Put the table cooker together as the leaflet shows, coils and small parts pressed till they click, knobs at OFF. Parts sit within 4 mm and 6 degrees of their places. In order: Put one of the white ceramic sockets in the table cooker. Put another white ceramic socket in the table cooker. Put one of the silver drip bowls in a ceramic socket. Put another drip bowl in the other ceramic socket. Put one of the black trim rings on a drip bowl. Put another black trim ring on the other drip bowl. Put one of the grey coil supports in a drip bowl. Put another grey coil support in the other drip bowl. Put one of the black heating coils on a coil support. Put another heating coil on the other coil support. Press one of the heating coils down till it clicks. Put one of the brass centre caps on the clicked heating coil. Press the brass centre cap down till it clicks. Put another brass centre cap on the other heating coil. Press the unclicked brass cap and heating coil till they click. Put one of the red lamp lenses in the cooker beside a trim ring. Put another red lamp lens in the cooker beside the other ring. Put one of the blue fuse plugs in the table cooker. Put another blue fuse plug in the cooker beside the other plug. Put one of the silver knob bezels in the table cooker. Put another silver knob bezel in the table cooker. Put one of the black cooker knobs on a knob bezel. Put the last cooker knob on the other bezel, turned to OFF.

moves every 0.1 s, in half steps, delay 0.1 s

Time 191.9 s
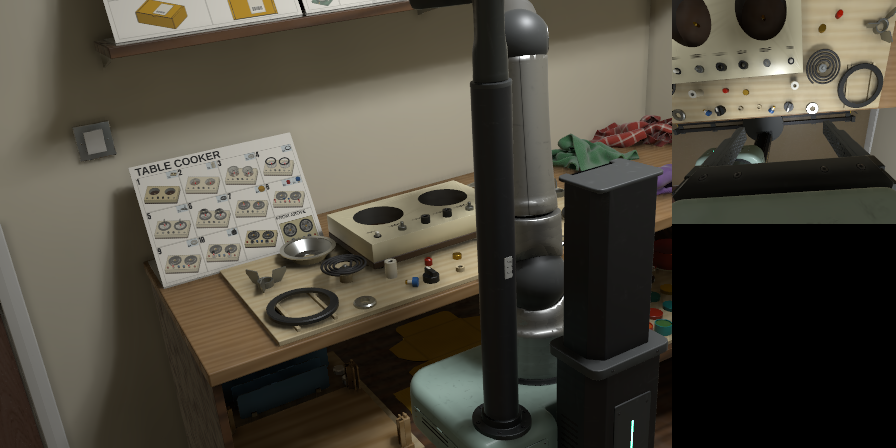C521 R582608620500600500590500543110e566544531

hold
R502506504
R503516507500500500460
R504540514500500500460
R506568519500500500460
R508590523500500500472
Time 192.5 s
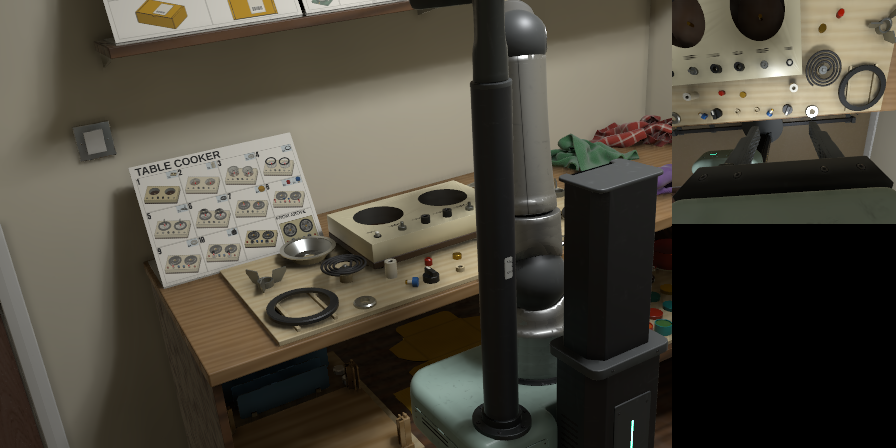C521 R583617623500600500590500543049e566545536

R508598525
R510598524
R510598524
R508596523
R507594521
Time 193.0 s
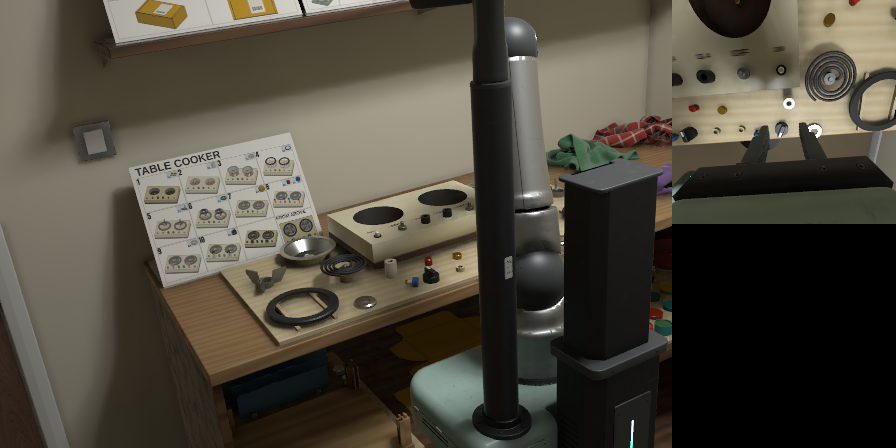C521 R585642629500600500590500543042e565549546

R505576517
R505554511
R503530507
hold
hold
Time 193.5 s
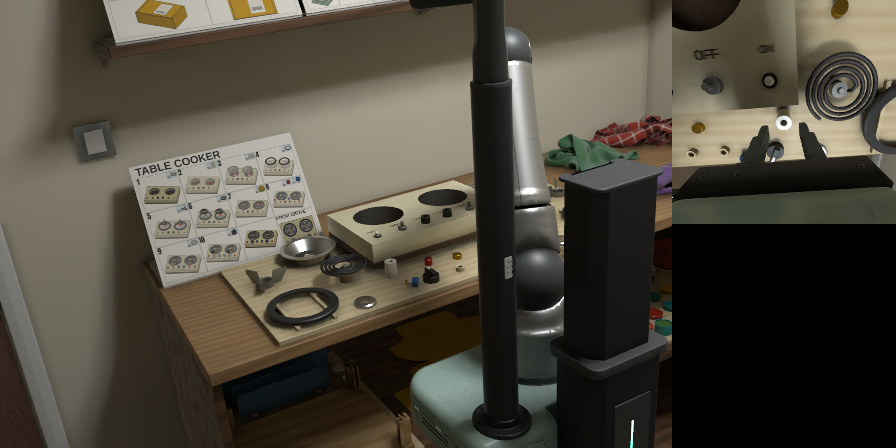C521 R587658633500600500590500544042e566554557

hold
hold
R498514501
R498528501
R500534500
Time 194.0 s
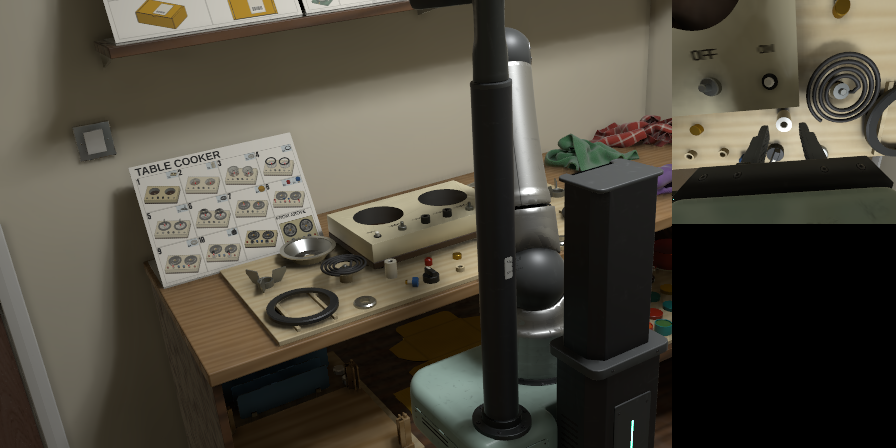C521 R586660633500600500590500544042e566554558

R499532498
R499530498
R500526500
R500514500
R500504500
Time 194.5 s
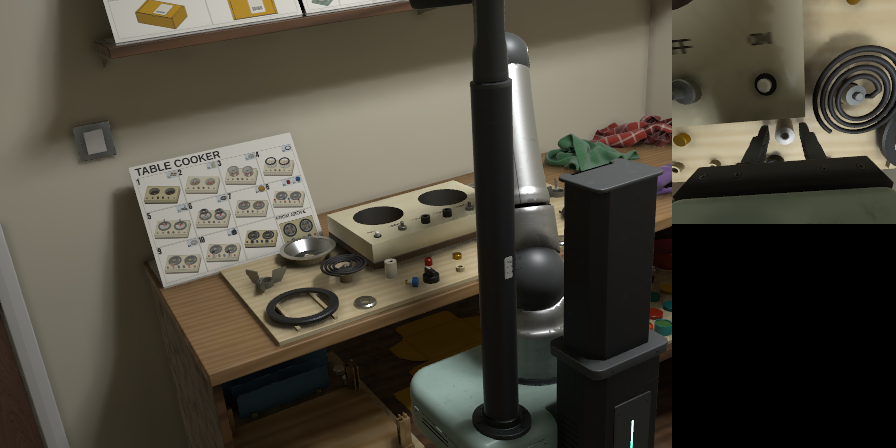C521 R586668633500600500590500543042e566556562

hold
R500500500500502500460
R500500500500502500460
R500500500500500500470
hold
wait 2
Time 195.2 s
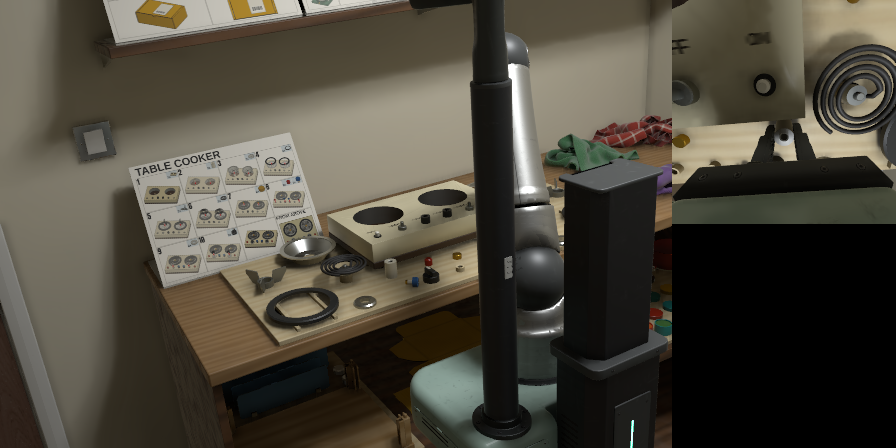C521 R586668633500600500590500543025e566556562

R500482500
R500458500
R497430503
R489412511
R471414528
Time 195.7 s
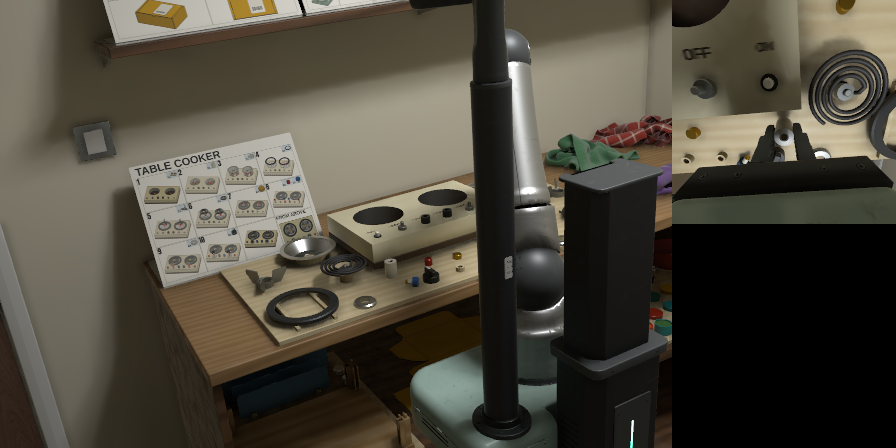C521 R586659633500600500590500543025e566554558

R450428545
R432454560
R424478567
R420498573
R420510573
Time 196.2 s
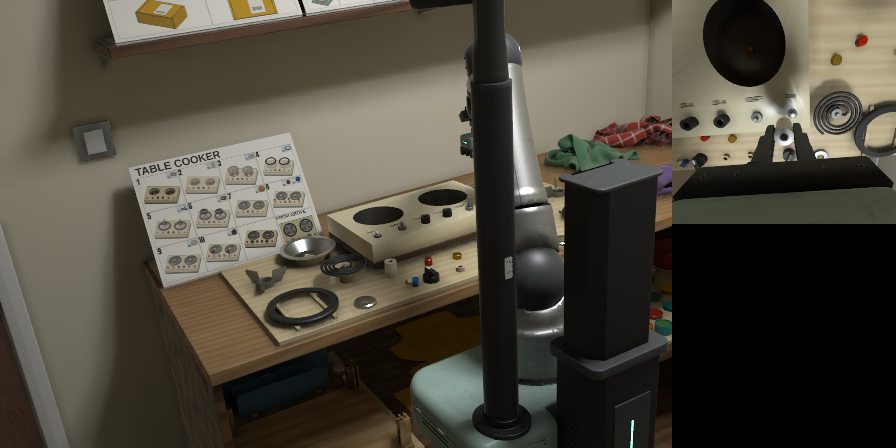C521 R569642649500600500590500543025e559558565

R421514571
R427516564
R444514548
R462510534
R481504517
